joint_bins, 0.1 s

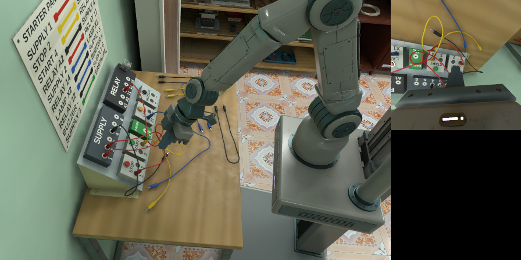R joints -22 20 -11 128 66 12 -78, 530 135 963, 43 22 -88, -47 88 0, 0. Torso joints 536. Base. Camera 366 653 1692, 9 -63 -77, -98 -20 6

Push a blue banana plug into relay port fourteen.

138 128 142 131 164 122 91 0 128 128 128 128
